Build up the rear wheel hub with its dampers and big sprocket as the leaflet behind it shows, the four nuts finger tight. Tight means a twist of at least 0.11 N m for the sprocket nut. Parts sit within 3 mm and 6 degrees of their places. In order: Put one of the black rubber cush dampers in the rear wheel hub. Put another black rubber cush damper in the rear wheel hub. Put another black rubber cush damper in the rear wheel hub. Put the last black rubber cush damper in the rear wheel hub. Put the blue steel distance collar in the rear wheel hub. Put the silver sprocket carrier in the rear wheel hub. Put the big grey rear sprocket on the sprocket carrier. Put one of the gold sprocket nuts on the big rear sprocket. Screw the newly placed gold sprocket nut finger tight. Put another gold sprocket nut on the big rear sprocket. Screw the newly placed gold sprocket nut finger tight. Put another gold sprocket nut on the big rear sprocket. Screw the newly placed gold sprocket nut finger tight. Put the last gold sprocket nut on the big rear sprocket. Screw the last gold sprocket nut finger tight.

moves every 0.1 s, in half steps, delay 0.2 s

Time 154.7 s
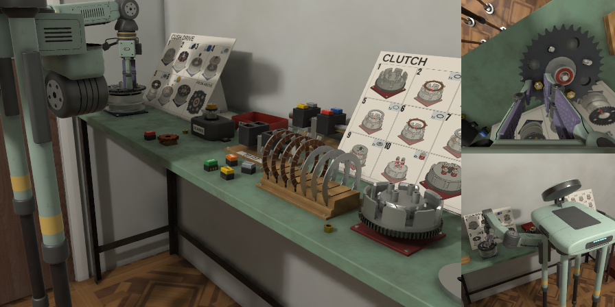C518 R414561629500600500467500594020e353513564

R500500500500488500500
hold
hold
hold
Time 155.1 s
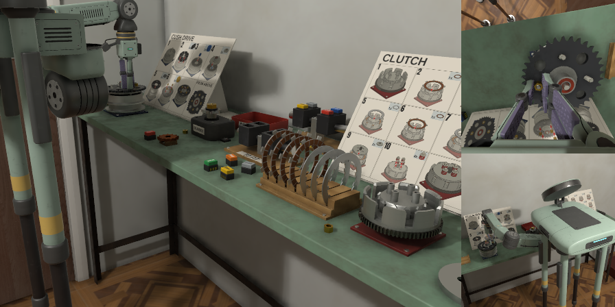C518 R413561629500600500453500588014e353513564

hold
hold
hold
R500500502500528500500
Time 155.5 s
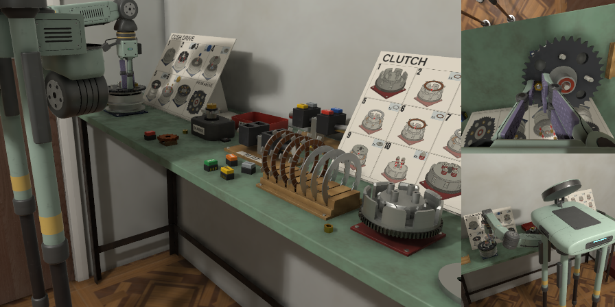C518 R414561629500600500453500588013e353513564

R498500502500574500500
R498500502500610500500
R498500500500622500500
R500500502500624500500
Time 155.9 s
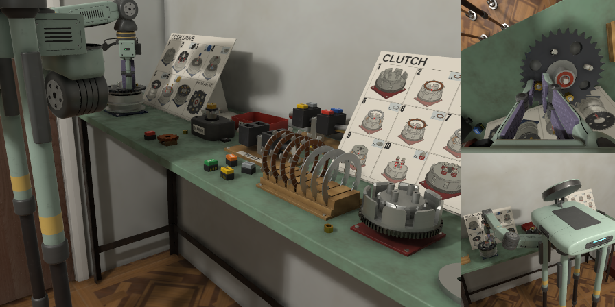C518 R413561629500600500497500600013e352516565

R500500502500626500500
R500500502500624500500e498504500
R500500500500622500500
R500500500500622500500e498500498
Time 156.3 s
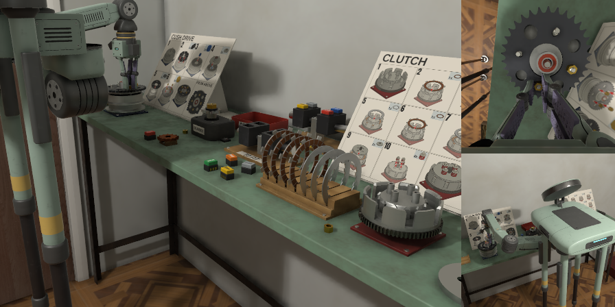C518 R413561630500600500576500565013e352520567

R500500500500624500500e500496498
R500500500500622500500
R500500500500620500500e500496498
R500500500500622500500
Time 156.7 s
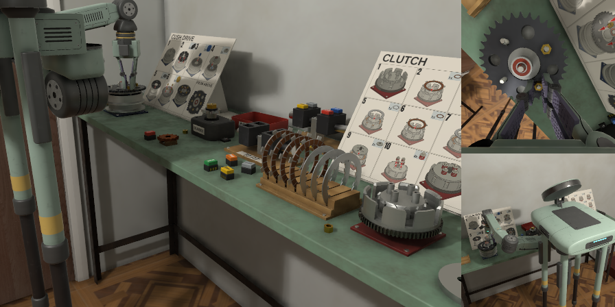C518 R413561630500600500600500491013e351520567

R500500500500622500500e500508504
R500500500500622500500e502494500
R500500500500624500500
R500500500500622500500e502506504
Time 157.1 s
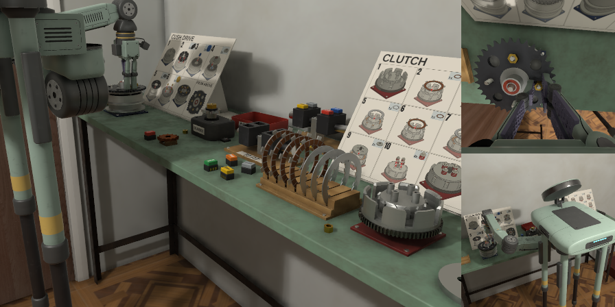C518 R413562630500600500556500417013e351521567

R500500500500624500500e502494500
R500500500500622500500
R500500500500622502500e502494500
R500500500500624502500e502492498
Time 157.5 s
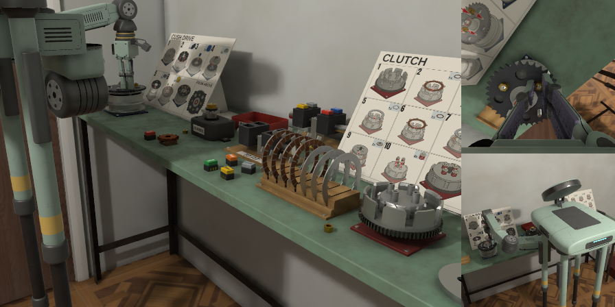C518 R413562630501600500460500408013e351521567

R500500500500622500500
R500500500500624500500e502498500
R500500500500624500500e502494500
R498500500500622500500
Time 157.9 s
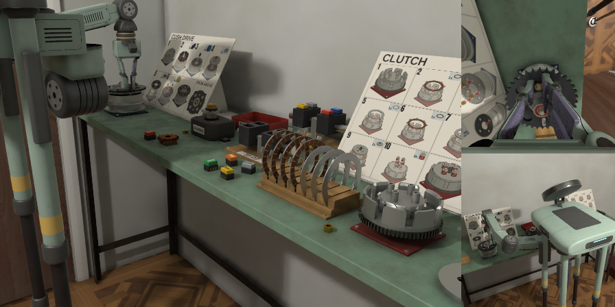C518 R414562629501600500407500463013e352521567

R498500502500622502500
R498500502500594500500
R498500502500550500500
hold
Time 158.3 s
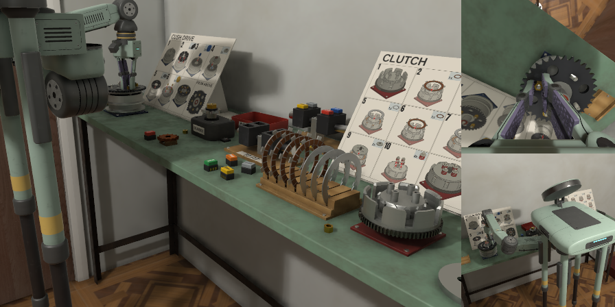C518 R414562629500600499416500554013e352524568

hold
hold
R500500502500498500510
R500500502500498500507
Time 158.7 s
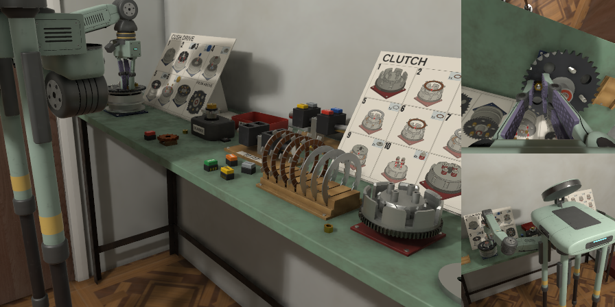C518 R414562629500600499419500559013e352524568

hold
hold
R498500496500474500500
R498500492500430500500
